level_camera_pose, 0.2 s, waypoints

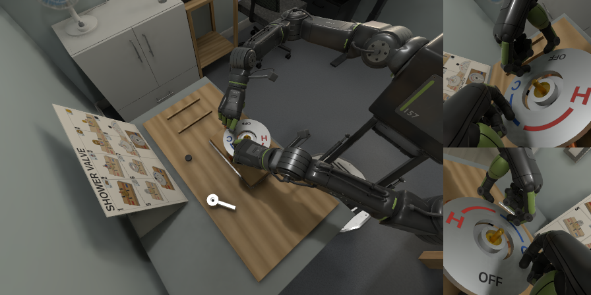R 7 619 405, -6 98 -16, -32 -17 -93, 23, tips 16 20 107, 17 72 107, 6 44 74, -10 40 66, -22 39 60. L 38 620 283, -14 98 11, 76 18 -62, 22, tips 17 -22 106, 17 -73 107, 6 -43 74, -10 -40 66, -22 -39 59. Camera 720, -6 88 46, 100 7 0
R502655351494598484468483407023t500500500i500500500m500500500r500500500l500500500 L510655321486598511576518438022t500500500i500500500m500500500r500500500l500500500

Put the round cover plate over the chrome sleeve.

R502655350494598483468482407007t504508498r500500499 L510656322486598511576518438006t504495498
